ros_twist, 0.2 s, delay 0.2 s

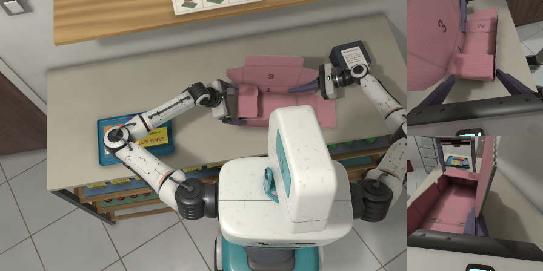R 561 -108 885, 4 87 -48, 100 -4 2, 2. L 476 104 914, 23 -52 -82, -97 -22 -14, 126. Base. Camera -185 131 2240, 38 7 -92, 2 -100 -7

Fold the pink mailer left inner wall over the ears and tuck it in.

right_twist: {linear: {x: 0.000, y: 0.000, z: 0.000}, angular: {x: 0.00, y: 0.00, z: 0.00}}
right_gripper: {position: 0.000}
left_twist: {linear: {x: 0.003, y: -0.028, z: 0.000}, angular: {x: 0.67, y: 0.15, z: -0.05}}
left_gripper: {position: 0.126}
cmd_vel: {linear: {x: 0.000, y: 0.000}, angular: {z: 0.00}}
